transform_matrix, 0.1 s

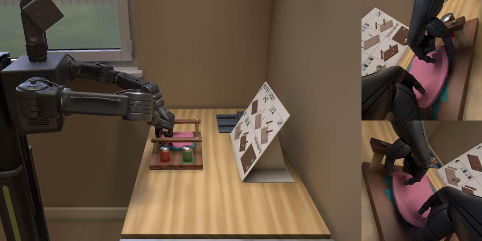R 489 96 55, 0 0 -100, 94 34 0, 17, tips 13 19 104, 13 60 105, 6 37 62, -8 34 56, -18 33 50. L 506 189 52, 0 0 -100, -69 72 0, 17, tips 13 -19 104, 13 -60 105, 5 -37 62, -8 -33 56, -18 -32 50. Base. Camera 359 -1248 700, 14 91 -38, 99 -16 -2
right matrix: -0.335 0.942 -0.003 0.489 0.942 0.335 -0.002 0.096 -0.001 -0.003 -1.000 0.055; gripper: 0.017; thumb: 0.013 0.019 0.104; index: 0.013 0.060 0.105; middle: 0.006 0.037 0.062; ring: -0.008 0.034 0.056; little: -0.018 0.033 0.050
left matrix: -0.722 -0.692 -0.003 0.506 -0.692 0.722 -0.003 0.189 0.004 -0.001 -1.000 0.052; gripper: 0.017; thumb: 0.013 -0.019 0.104; index: 0.013 -0.060 0.105; middle: 0.005 -0.037 0.062; ring: -0.008 -0.033 0.056; little: -0.018 -0.032 0.050
base: 0.000 0.000 0.000

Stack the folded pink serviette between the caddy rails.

right matrix: -0.336 0.942 -0.004 0.480 0.942 0.336 -0.002 0.098 -0.001 -0.004 -1.000 0.088; gripper: 0.024; thumb: 0.013 0.012 0.104; index: 0.013 0.067 0.105; middle: 0.005 0.037 0.062; little: -0.018 0.032 0.050
left matrix: -0.722 -0.692 -0.004 0.498 -0.692 0.722 -0.003 0.192 0.005 0.000 -1.000 0.086; gripper: 0.025; thumb: 0.013 -0.011 0.104; index: 0.013 -0.068 0.105; ring: -0.008 -0.034 0.056; little: -0.017 -0.032 0.050
